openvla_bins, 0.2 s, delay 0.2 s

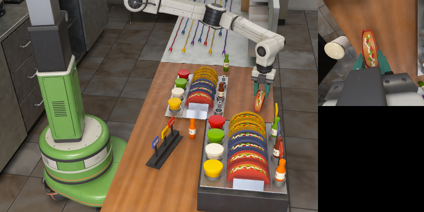R 456 -55 1839, 4 82 57, -92 -20 35, 37. Base. Camera 1917, -4 -82 -57

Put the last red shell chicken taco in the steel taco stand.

98 126 109 126 89 100 100 128 128 128
